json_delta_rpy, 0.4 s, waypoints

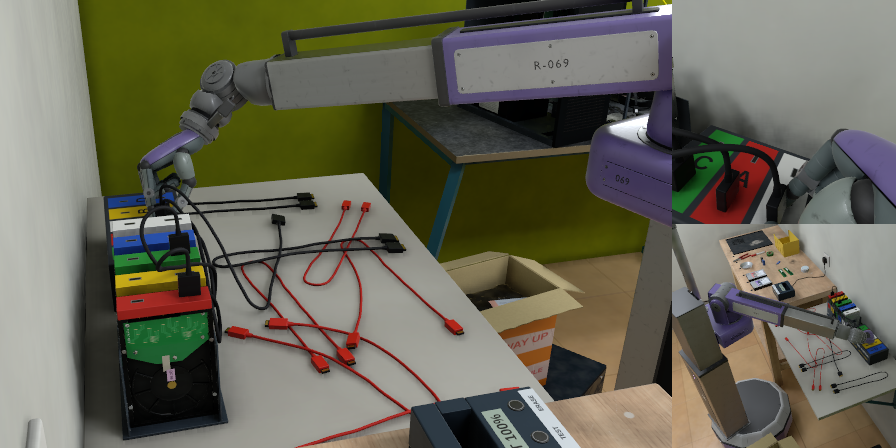R 574 -542 93, 18 43 -88, 95 -31 3, 0, tips 17 38 120, 15 70 123, 7 32 70, -8 29 64, -17 31 57. Base. Camera 992 511 604, -52 -74 -43, -82 57 2

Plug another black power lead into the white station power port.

{"arm": {"position": {"x": -5.1, "y": 0.2, "z": -6.8}, "rotation": {"roll": -0.1, "pitch": 1.1, "yaw": 1.0}, "thumb": {"thumb_x": 3.2, "thumb_y": 29.4, "thumb_z": -17.2}, "index": {"index_x": 8.3, "index_y": -43.3, "index_z": -17.3}, "middle": {"middle_x": -0.1, "middle_y": 0.0, "middle_z": -0.3}, "ring": {"ring_x": -0.6, "ring_y": 0.2, "ring_z": -1.2}, "little": {"little_x": 1.4, "little_y": 0.2, "little_z": 1.2}}, "base": {"forward": -0.1, "left": 0.1, "turn_left": 0.0}}
